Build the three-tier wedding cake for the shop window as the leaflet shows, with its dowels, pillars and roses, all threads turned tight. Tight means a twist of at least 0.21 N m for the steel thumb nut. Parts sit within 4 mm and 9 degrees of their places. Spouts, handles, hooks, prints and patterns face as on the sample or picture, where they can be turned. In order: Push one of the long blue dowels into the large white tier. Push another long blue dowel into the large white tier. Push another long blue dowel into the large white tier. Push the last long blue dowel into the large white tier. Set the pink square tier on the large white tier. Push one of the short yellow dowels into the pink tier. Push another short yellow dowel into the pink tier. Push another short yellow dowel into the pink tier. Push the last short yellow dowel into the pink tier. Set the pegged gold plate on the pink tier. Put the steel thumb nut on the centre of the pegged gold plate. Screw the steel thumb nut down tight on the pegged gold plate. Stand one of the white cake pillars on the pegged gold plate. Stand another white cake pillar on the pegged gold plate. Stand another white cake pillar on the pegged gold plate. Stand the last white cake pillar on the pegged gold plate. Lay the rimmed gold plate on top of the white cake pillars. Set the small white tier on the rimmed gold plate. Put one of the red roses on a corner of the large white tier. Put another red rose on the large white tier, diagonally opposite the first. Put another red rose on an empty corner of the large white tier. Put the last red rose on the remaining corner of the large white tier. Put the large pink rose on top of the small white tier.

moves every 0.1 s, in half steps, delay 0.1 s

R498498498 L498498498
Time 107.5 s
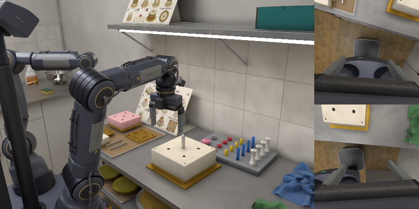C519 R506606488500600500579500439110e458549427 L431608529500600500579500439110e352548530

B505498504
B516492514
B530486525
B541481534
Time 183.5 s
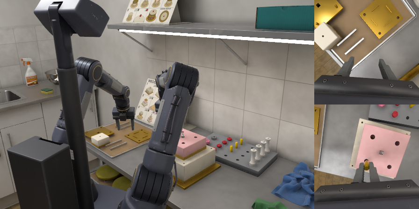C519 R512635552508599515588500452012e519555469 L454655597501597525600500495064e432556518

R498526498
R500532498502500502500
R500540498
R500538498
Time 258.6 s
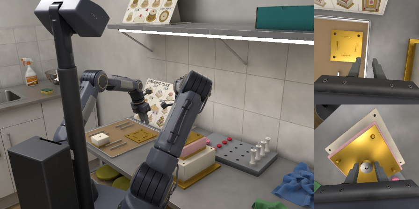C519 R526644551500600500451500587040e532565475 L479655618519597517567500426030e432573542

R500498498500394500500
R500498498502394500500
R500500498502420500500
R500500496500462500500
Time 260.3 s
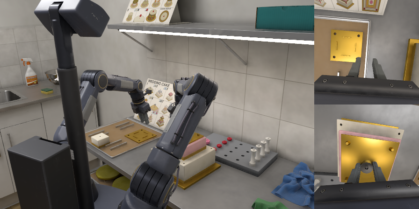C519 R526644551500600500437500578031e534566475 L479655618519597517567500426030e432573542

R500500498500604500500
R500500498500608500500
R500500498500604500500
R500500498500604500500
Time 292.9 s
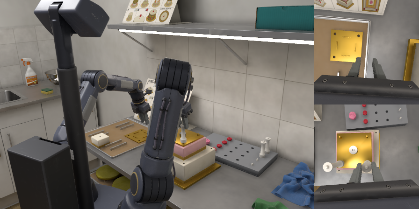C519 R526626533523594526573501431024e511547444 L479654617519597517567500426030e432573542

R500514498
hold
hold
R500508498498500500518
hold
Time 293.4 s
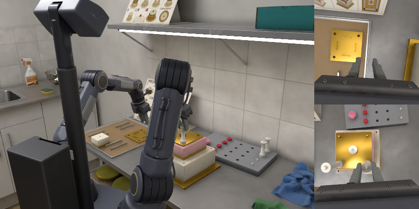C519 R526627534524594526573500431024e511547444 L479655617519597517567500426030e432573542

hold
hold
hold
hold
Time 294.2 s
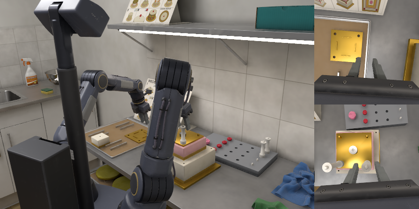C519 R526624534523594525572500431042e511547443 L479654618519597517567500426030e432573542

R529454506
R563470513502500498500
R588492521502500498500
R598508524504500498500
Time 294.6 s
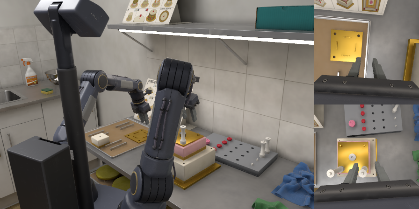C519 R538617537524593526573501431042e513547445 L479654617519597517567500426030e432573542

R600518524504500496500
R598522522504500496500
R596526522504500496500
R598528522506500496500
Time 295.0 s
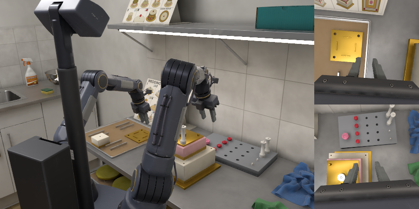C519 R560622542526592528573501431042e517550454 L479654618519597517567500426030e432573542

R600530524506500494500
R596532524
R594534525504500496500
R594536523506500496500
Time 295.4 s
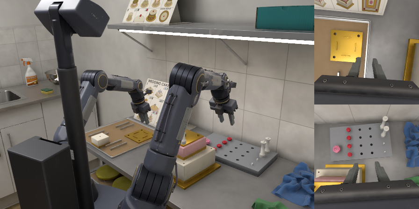C519 R582630548529591531573500431042e525556465 L479654618519597517567500426030e432573542

R592536523506500496500
R596538522506500496500
R592540523506500496500
R592542523504500496500
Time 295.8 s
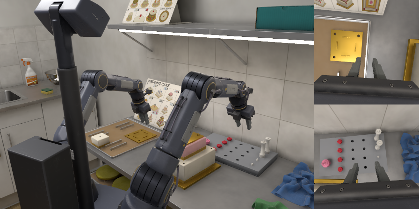C519 R605640554532588534573501431042e536567474 L479654617519597517567500426030e432573542

R590544523504500496500
R588546521504500496500
R574544518504500496500
R549538512
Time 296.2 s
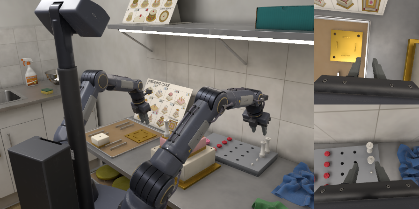C519 R622649558534587536573500431042e547583482 L479654617519597517567500426030e432573542

R523522506
R506508502
hold
hold
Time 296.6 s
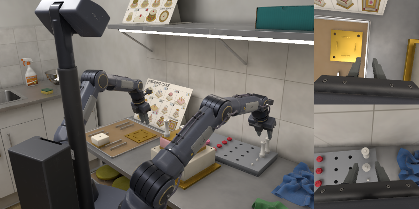C519 R625652559534587536573500431042e550588484 L479654617519597517567500426030e432573542

hold
hold
hold
R496496498
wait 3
R496510498
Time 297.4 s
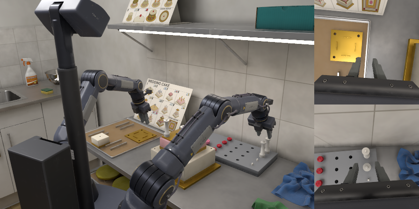C519 R625652559534587536573500431042e549587483 L479654617519597517567500426030e432573542

R496522498
R498534498
R498538500
R498532498
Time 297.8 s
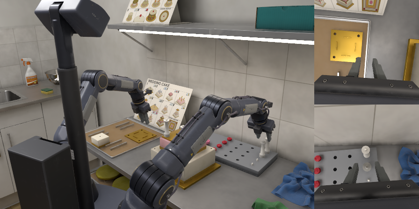C519 R625658559534587536573500431042e550589484 L479654617519597517567500426030e432573542

R498520498
R498508498
hold
hold
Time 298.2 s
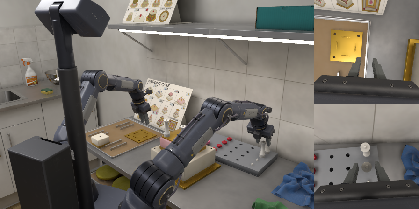C519 R625662559534587536573500431042e550590485 L479654617519597517567500426030e432573542

R498498498502500500460
R498498498502500500460
R498498498500500500460
R498498498500500500465
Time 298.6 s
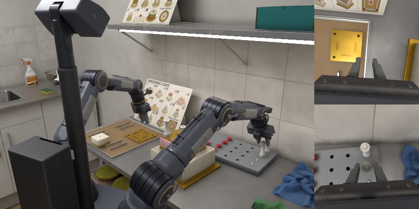C519 R625662559534587537573500431025e550590484 L479654617519597517567500426030e432573542

hold
hold
R496496498
R496480498
R494462498
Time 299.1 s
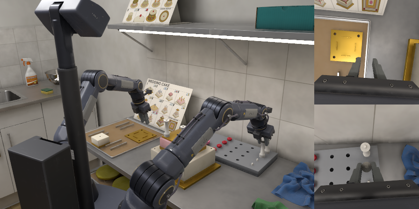C519 R625661559534587537573501431024e550589484 L479655617519597517567500426030e432573542

R480452500
R460448503
R432448507
R412448509
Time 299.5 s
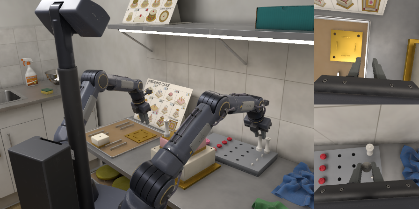C519 R614649560534586537573501431024e544580482 L479654617519597517567500426030e432573542

R402450510
R398452510
R400456510
R400458510
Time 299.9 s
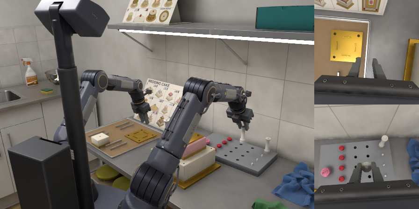C519 R595640563534586537573501431024e531567479 L479654617519597517567500426030e432573542

R398460510
R396458510
R400460510e439472495
R398464510498500500500e439476495
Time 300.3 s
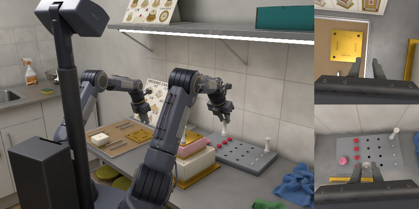C519 R570631565534586537573500431024e518559476 L479654617519597517567500426030e432573542

R396464510
R398466508
R398468508
R394468510
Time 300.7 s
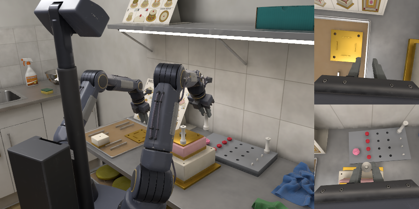C519 R551624567534587536573500431024e507554473 L479654618519597517567500426030e432573542

R394472510
R402480510
R422490508
R450500504
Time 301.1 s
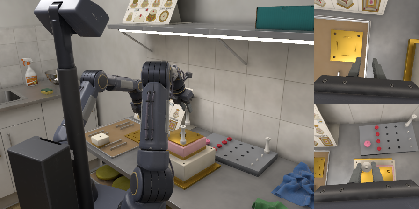C519 R531620570535587536573500431024e498553473 L479654618519597517567500426030e432573542

R476504500
hold
hold
R500498498
hold
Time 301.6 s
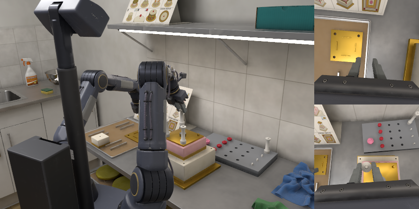C519 R527621570534587536573500431024e496553473 L479655618519597517567500426030e432573542

hold
hold
hold
R502498498
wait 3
R500512496
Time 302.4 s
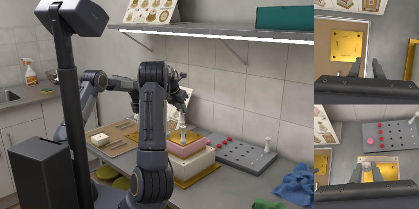C519 R528621570534587536573500431024e496553473 L479655618519597517567500426030e432573542

R500524496
R500526498
R500522498
R500522498
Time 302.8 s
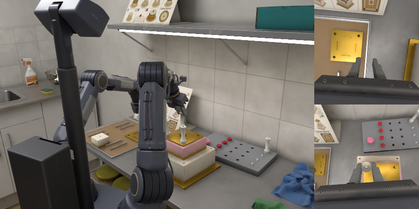C519 R528626570534587536573500431024e496553474 L479655618519597517567500426030e432573542

R500518496
R500514498
hold
R500510498
hold
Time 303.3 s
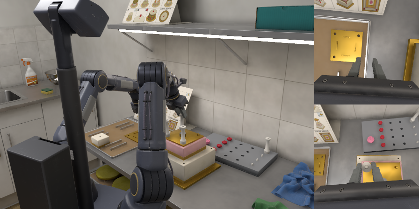C519 R528627570535586537573500431024e496554475 L479655617519597517567500426030e432573542

R500510498500500500518
hold
hold
hold
hold
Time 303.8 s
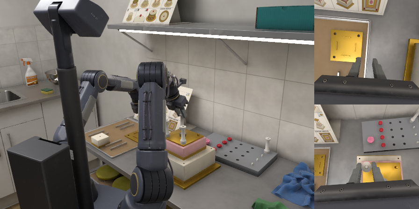C519 R528629570535586536573500431040e496554475 L479655618519597517567500426030e432573542

hold
R500492496
R500480496
R500462498
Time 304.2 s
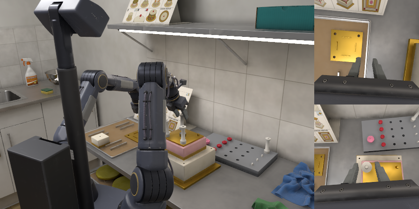C519 R528628570535586536573500431042e496554474 L479654618519597517567500426030e432573542

R506450498
R520448496
R552464496502500500500
R586482497504500498500
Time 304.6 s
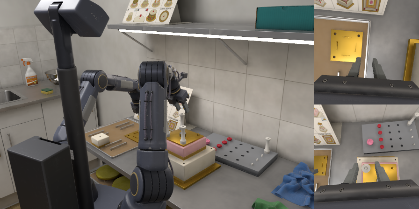C519 R533617570535586537573500431042e499553472 L479654618519597517567500426030e432573542

R602502496
R610512495504500496500
R608520495504500496500
R604524496504502496500
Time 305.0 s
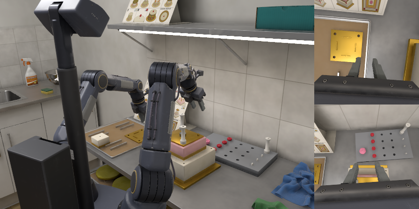C519 R553619570536585539573500431042e509555474 L479655618519597517567500426030e432573542

R604528496504500496500
R606530496506500496500
R602530496506500496500
R602532496504500496500
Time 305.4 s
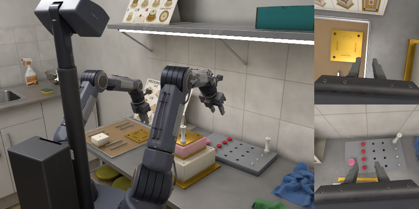C519 R579626569539582541573500431042e519560478 L479654618519597517567500426030e432573542

R602534496504500496500
R602534496506500496500
R600536496506500496500
R598538496504500496500
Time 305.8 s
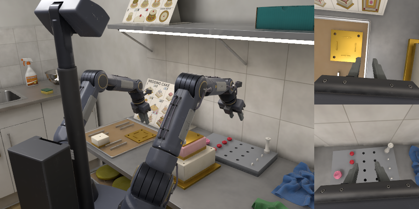C519 R599634569541580543573500431042e532569482 L479654618519597517567500426030e432573542

R598540496504500496500
R598542496506500496500
R596546496
R588546497504500498500
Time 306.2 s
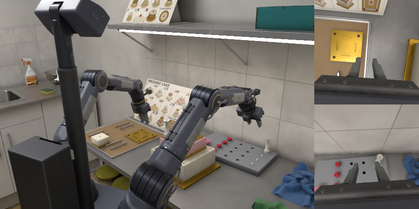C519 R621643569543578546573500431042e546584485 L479654617519597517567500426030e432573542

R566542497
R540530497502500498500
R516516499
hold
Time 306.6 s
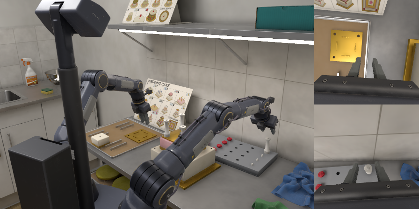C519 R634652568544577547573500431042e552596487 L479654617519597517567500426030e432573542

R498496498
hold
R498500498
R496510498
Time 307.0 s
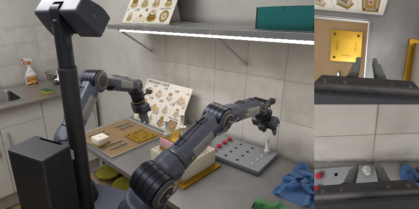C519 R635652568544577547573500431042e552596487 L479654617519597517567500426030e432573542

R494520498
R496532498
R498538498
R498532498
